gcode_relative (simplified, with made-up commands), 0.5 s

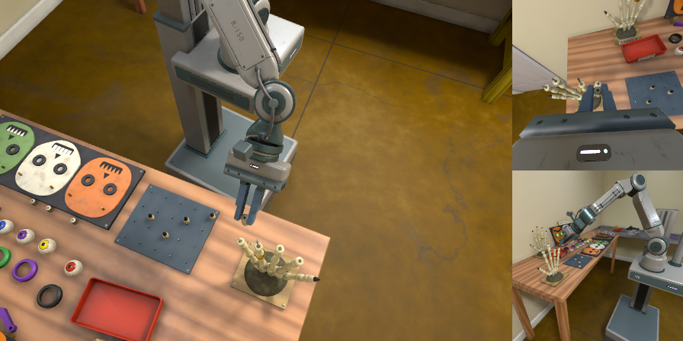R 355 -512 233, 13 -70 -70, -99 -8 -11, 15. Base. Camera 474 -728 871, -20 43 -88, 88 48 3

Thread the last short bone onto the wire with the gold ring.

G91 G1 X27.8 Y3.9 Z35.6 A0.1 B-1.6 C1.6 S0.0
